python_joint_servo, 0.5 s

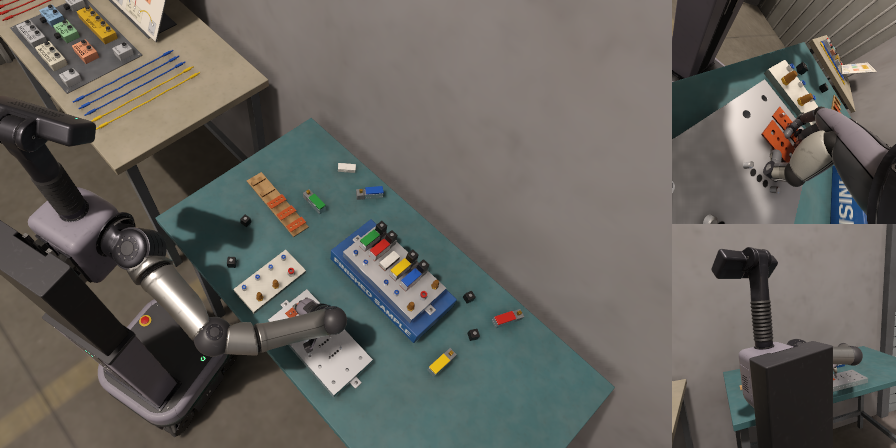R joints 119 113 56 69 -63 -95 -116, 221 -538 882, 2 0 -100, 29 96 1, 12, tips 15 22 91, 15 56 92, 6 38 53, -8 36 47. Torso joints 798. Base. Camera -221 -848 2323, 45 24 -86, 52 -85 4
arm.servo_j([2.075, 1.970, 0.979, 1.200, -1.108, -1.654, -2.017])
arm.gripper.move(0.012)
arm.move_thumb(0.015, 0.022, 0.091)
arm.move_index(0.015, 0.056, 0.092)
arm.move_middle(0.006, 0.038, 0.053)
arm.move_ring(-0.008, 0.036, 0.047)
torso.move(0.798)
base.move(0.000, 0.000, 0.000)

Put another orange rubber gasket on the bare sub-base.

arm.servo_j([2.078, 1.966, 0.965, 1.194, -1.104, -1.646, -2.024])
arm.gripper.move(0.000)
arm.move_thumb(0.015, 0.024, 0.090)
arm.move_index(0.015, 0.053, 0.091)
arm.move_middle(0.006, 0.037, 0.053)
